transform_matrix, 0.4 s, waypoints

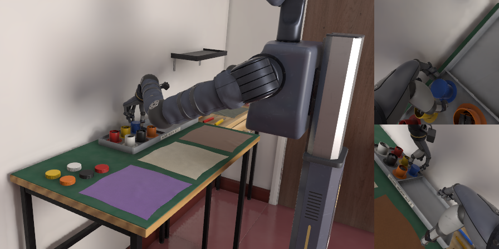R 496 -284 122, 27 12 -96, 87 41 29, 96, tips 15 -12 123, 21 106 124, 4 106 125, -13 107 122, -28 104 102. L 672 -69 61, 2 -1 -100, -95 30 -3, 58, tips 15 -10 124, 23 -83 125, 6 -83 125, -10 -40 66, -21 -39 59. Base. Camera -226 1129 541, 45 -84 -31, -87 -49 5
right matrix: -0.424 0.866 0.265 0.496 0.905 0.406 0.125 -0.284 0.000 0.293 -0.956 0.122; gripper: 0.096; thumb: 0.015 -0.012 0.123; index: 0.021 0.106 0.124; middle: 0.004 0.106 0.125; ring: -0.013 0.107 0.122; little: -0.028 0.104 0.102
left matrix: -0.301 -0.953 0.023 0.672 -0.954 0.301 -0.014 -0.069 0.007 -0.026 -1.000 0.061; gripper: 0.058; thumb: 0.015 -0.010 0.124; index: 0.023 -0.083 0.125; middle: 0.006 -0.083 0.125; ring: -0.010 -0.040 0.066; little: -0.021 -0.039 0.059
base: 0.000 0.000 0.000

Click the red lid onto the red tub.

right matrix: -0.424 0.866 0.266 0.496 0.905 0.406 0.125 -0.284 0.000 0.293 -0.956 0.122
left matrix: -0.302 -0.953 0.023 0.667 -0.953 0.301 -0.015 -0.054 0.007 -0.026 -1.000 0.085; ring: -0.010 -0.040 0.065; little: -0.021 -0.039 0.058
